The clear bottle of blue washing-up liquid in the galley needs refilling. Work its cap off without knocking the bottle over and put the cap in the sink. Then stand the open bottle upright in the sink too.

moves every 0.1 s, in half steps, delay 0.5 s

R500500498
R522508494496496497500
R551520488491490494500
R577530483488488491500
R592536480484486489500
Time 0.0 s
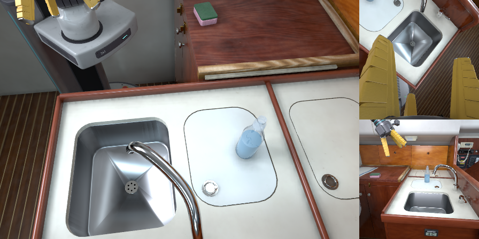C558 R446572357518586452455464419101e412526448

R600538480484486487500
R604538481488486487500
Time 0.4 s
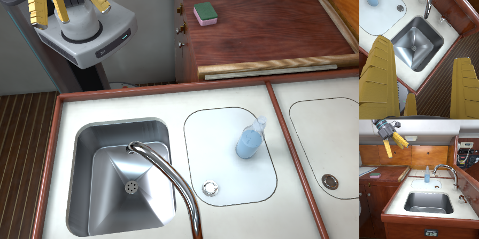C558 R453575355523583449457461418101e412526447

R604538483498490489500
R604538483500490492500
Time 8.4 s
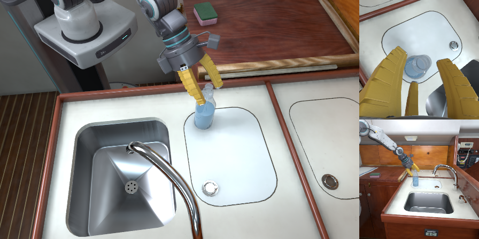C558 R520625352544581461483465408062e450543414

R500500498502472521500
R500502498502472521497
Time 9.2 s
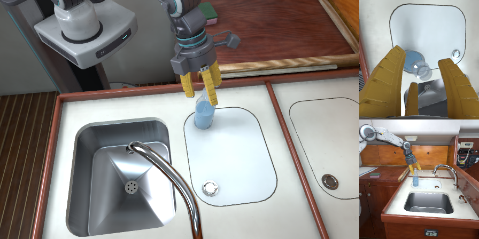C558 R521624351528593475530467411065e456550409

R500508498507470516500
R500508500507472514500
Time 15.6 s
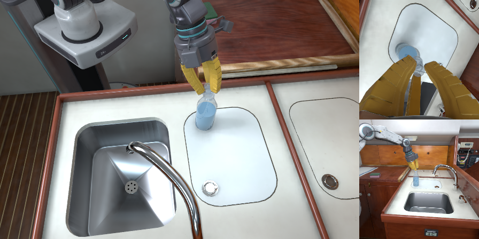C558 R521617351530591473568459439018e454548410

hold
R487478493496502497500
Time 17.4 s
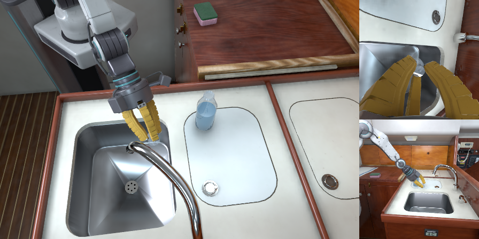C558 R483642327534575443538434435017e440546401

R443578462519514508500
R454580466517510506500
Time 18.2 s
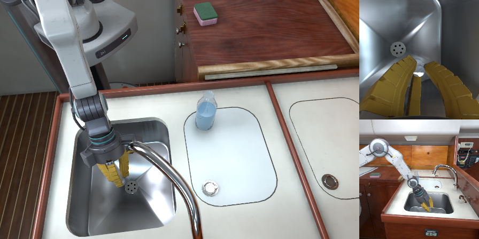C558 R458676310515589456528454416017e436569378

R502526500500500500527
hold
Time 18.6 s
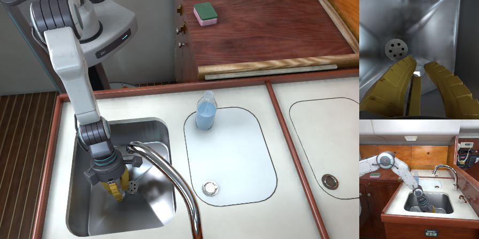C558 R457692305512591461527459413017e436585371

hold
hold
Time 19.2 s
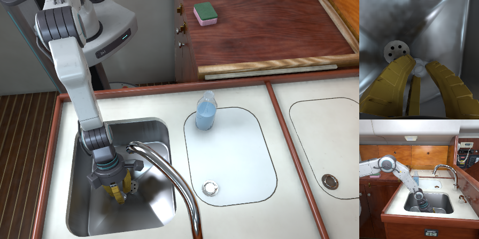C558 R457697305512591461527459413027e437590369

R499466506498500500500
R497432514496500499500
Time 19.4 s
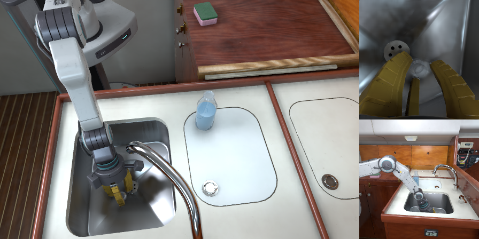C558 R457697305512591461527459413042e437590369

R500408520493502496500
R505406527491504494503
R520406533488506489500
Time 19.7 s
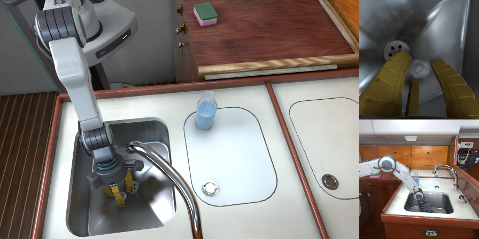C558 R457697305512591461527459413043e437590369

R533412537487510485507
R546418544486512479500
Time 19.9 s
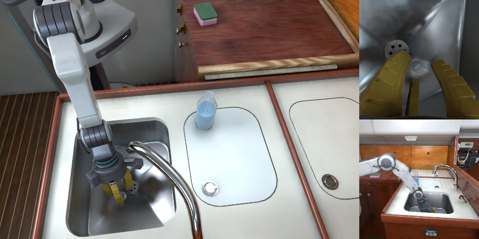C558 R457692306513591460527458413043e436587370

R554424546486512477505
R557428549489512475500
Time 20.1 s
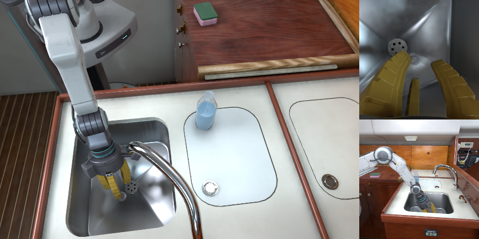C558 R457682308514589457526455415043e436578373

R559432549493512474503
R563432550499510475500
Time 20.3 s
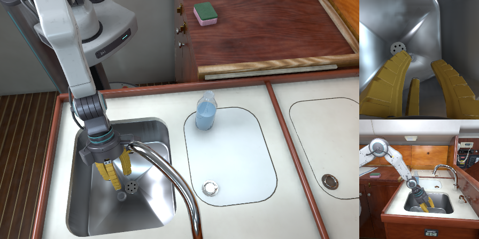C558 R460670313518585451519448417048e436565381

R565434550504508478503
R565434552508506481500
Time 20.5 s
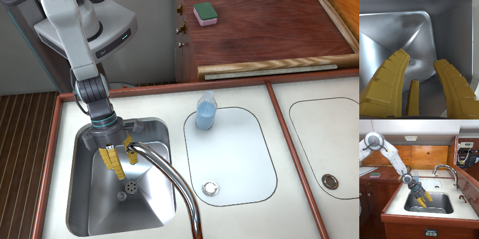C558 R466661319523581446510442419054e437558387

R565436552510506482503
R567436553512506482500
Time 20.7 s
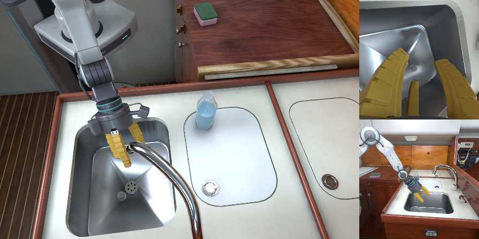C558 R470655323527578443503440420057e438555390

R567438553513506484500
R567436553515504487500
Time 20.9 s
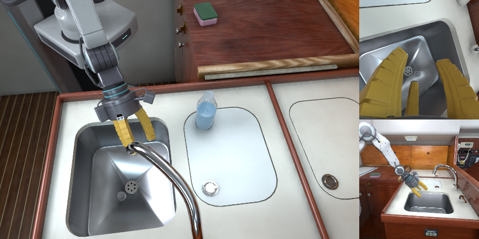C558 R477648328532575442495440420061e439550396

R566438555517504487506
R566438555517506487500
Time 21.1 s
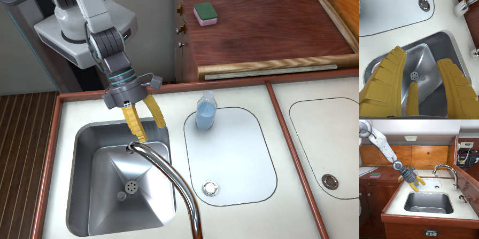C558 R483641334536575444489443418065e439545402

R567438553517506489503
R561442549516504491500
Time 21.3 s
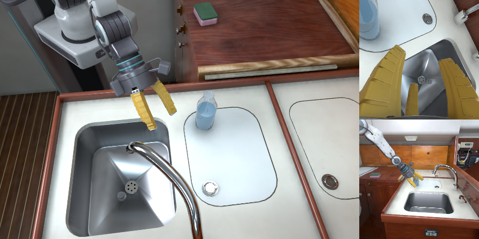C558 R490634339539575446483448416066e439541408

R551452541514504493500
R532474525509502496500
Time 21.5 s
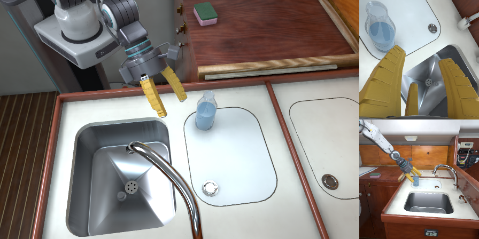C558 R499625347542576451478456413073e439537416

R512492511
hold
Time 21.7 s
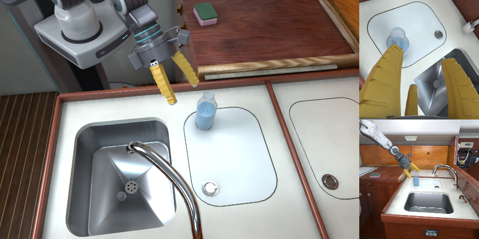C558 R506618352545577455475462411076e439536420

hold
hold
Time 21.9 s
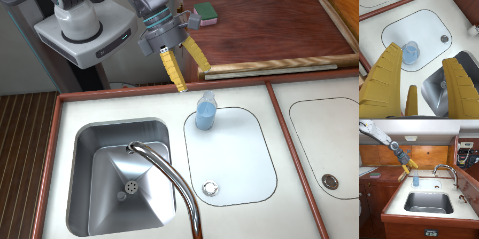C558 R510614356546578457473467410076e439535421

hold
R500502498
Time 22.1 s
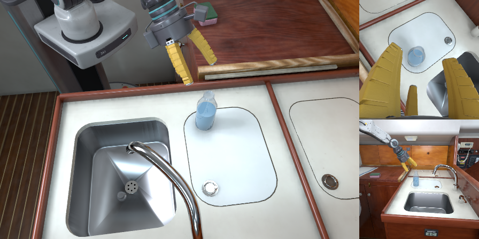C558 R512612358546579459472469409076e439535423

hold
hold
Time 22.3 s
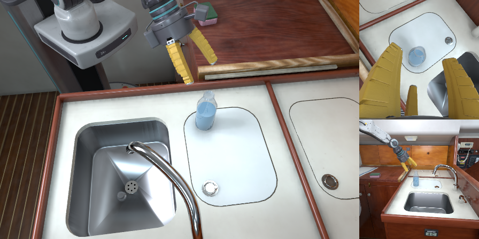C558 R513612358546579459472469409076e440535423

hold
R509522488500500500489
R519544477500500500480
R524554474
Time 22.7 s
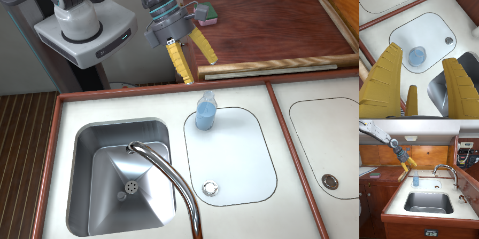C558 R513612358546579459472469409076e440535423

R523548476500500500475
R523542478
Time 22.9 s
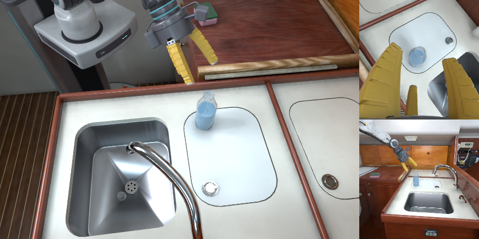C558 R513612358546579459472469409076e440535423

R521536480
R511522488
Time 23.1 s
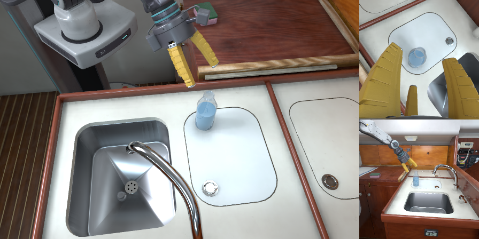C558 R514615357546579459472469409076e441536422

hold
hold
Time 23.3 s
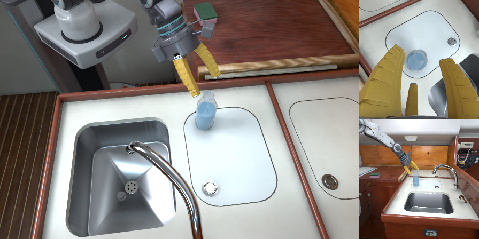C558 R517621354546579459472469409064e445539418

R498498500500500500460
R500500500500500500460
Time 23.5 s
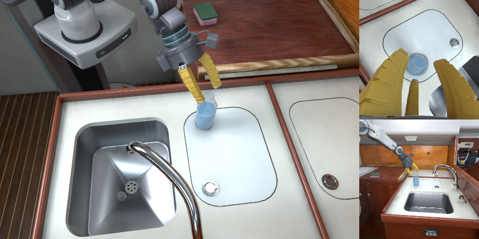C558 R520625352546579459472469409051e448542415

R500500500500500500460
hold
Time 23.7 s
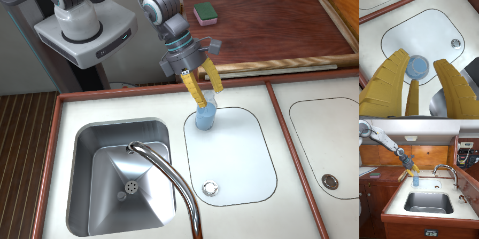C558 R521627351546579459472469409051e450544413

hold
R498500500500500500460
R498500498500500500460
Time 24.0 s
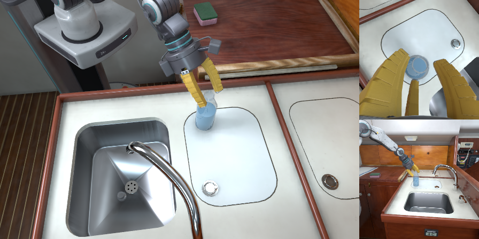C558 R520627351546579459472469409051e450544413

hold
hold
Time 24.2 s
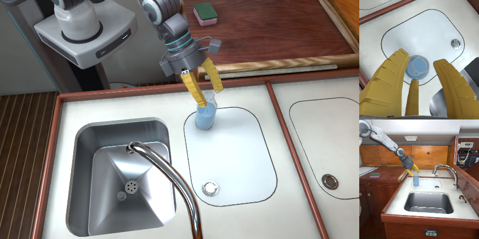C558 R521627351546579459472469409050e450544413

hold
R500500500
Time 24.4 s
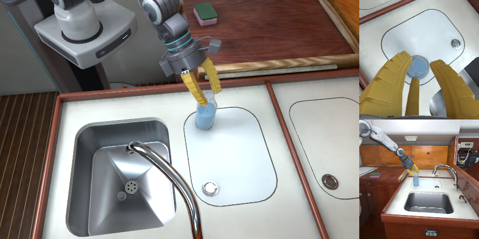C558 R520627351546579459472469409032e450544413

R500490500
R500476498
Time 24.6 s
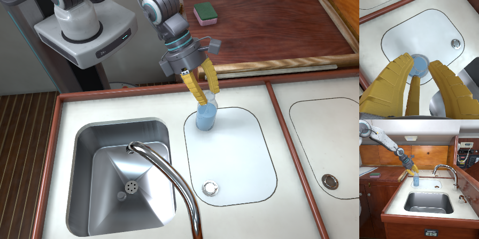C558 R520627351546579459472469409028e450544413

R500466498
R498468500
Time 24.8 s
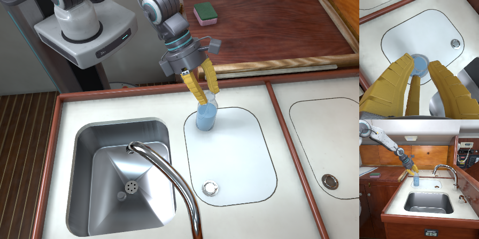C558 R520627351546579459472469409026e450544413

R498478500
hold
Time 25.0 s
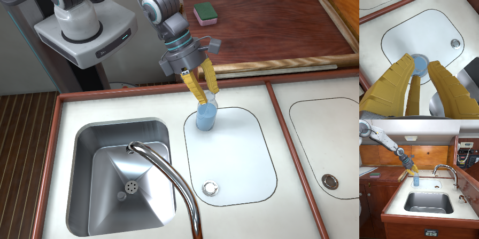C558 R520627351546579459472469409025e450544413

hold
hold
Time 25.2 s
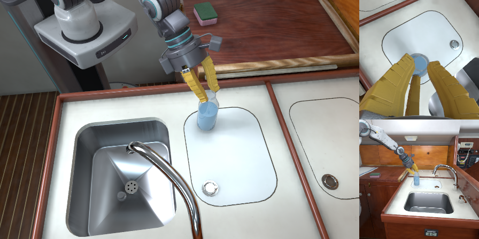C558 R521624351546579459472469409025e450543414

R468496485500506498500
R437492469500514498500
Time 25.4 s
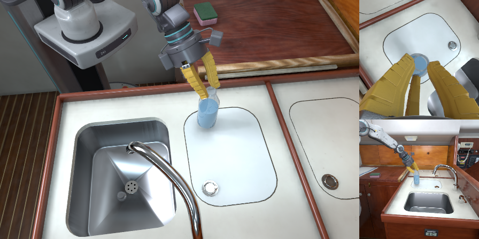C558 R520621351546579459472469409025e448542415

R418488461500518498500
R409492455500520500500
R404500450500520500500
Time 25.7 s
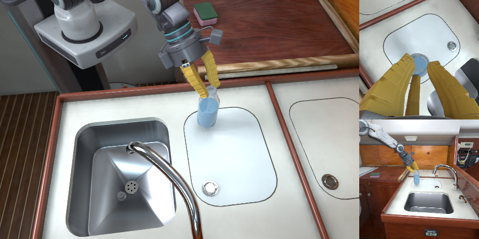C558 R520621351546579459472469409025e448542415

R405510448500520500500
R410524449500520500500
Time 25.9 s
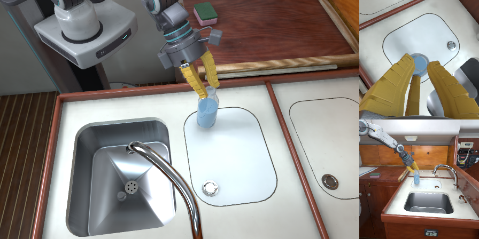C558 R518621350545579458470469410025e447541415

R416540450500520500500
R432560453500516500500
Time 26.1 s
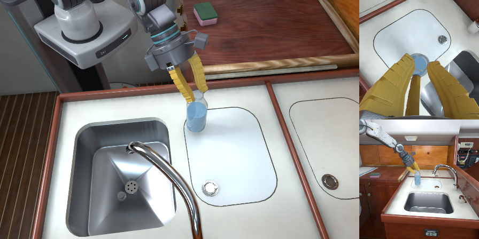C558 R507619345542579455462470412025e441539415

R447576458500514500500
R462586468500510500500
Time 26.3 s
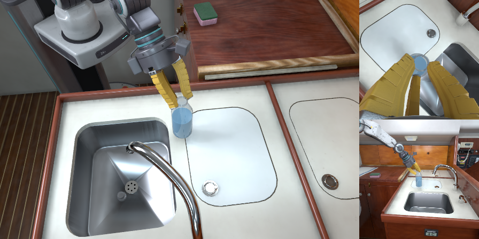C558 R500619341539579452457470415025e439538414

R474588476500506500500
R484586487500504500500
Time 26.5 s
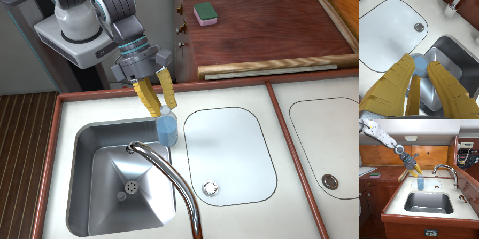C558 R491622335535579449451469418025e437538412

R489584492
R495582497
